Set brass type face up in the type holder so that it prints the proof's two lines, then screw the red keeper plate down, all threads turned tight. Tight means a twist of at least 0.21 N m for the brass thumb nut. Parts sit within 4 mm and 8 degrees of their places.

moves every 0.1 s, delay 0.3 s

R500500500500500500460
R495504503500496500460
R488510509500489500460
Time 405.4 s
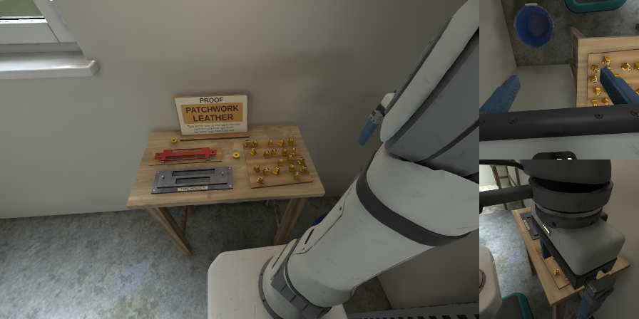C549 R592590342499600500401499488110e534514272

R477519518500478500460
R467528527500468500460
R459535533500460500460
R455538535500457500460
R455539536501457500461
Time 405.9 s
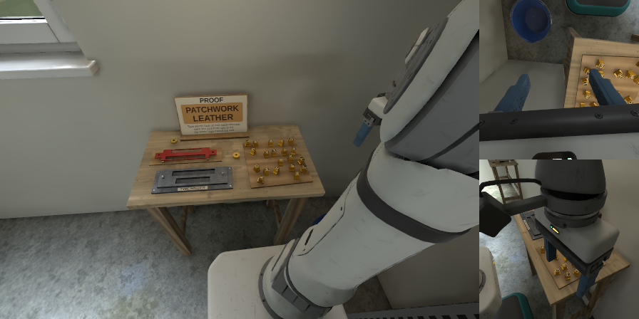C549 R582599350500600499410499456067e535514274

R455538536501457500500
R455538535501457500500
R455539535500457501500
R460541531500462501500
R469542525501469500500
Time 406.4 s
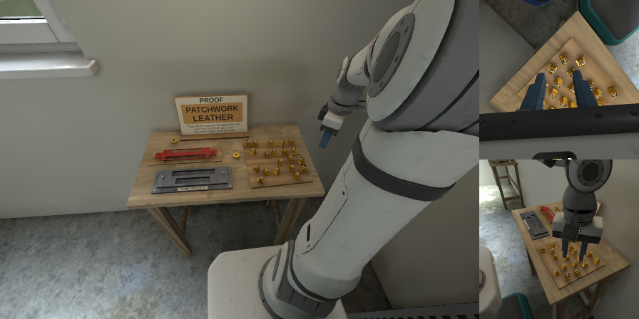C549 R562616366501600499457500410027e537516287

R480539516501480500500
R489533509501489500500
R496522504
R499510501
hold
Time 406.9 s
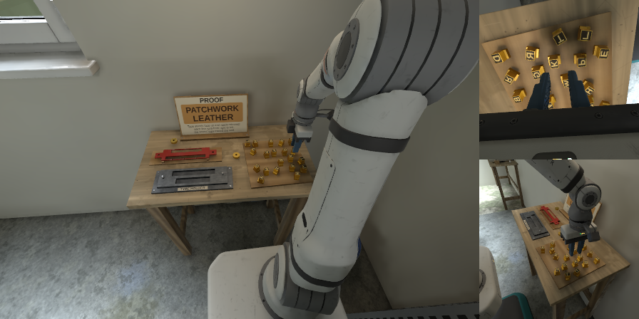C549 R548637376501600500503500400024e537520303

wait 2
R500500500
R500504501
R500509502500499500500
R500513502
R501513502
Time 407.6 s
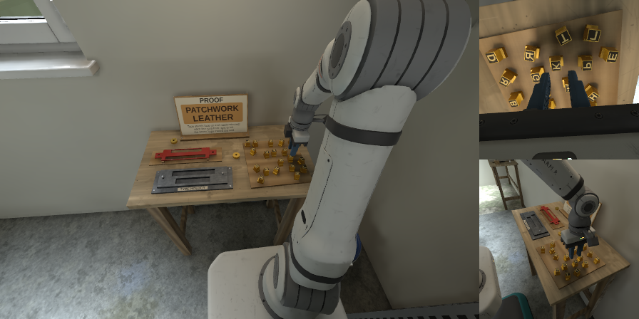C549 R548638377500600500503500400024e537521305

R501513502
R500514501
R500517501
R500517500
R500511500
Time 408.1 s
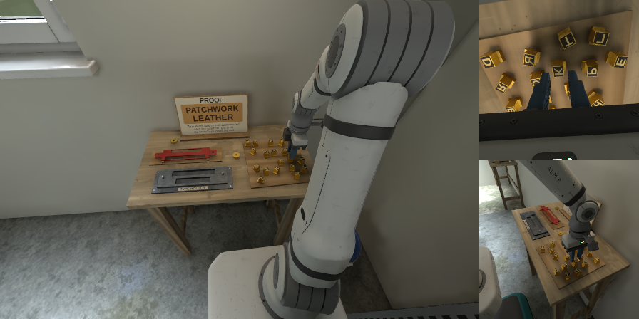C549 R548644378500600500504500400024e538523310

hold
hold
hold
hold
R500500500500499500476
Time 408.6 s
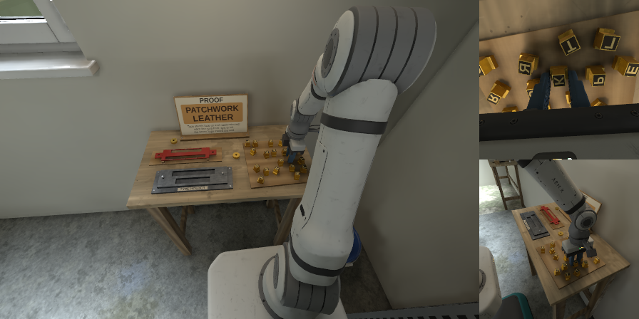C549 R548649378500600500504500400024e538525313

hold
hold
hold
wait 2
R500495500
R500488500
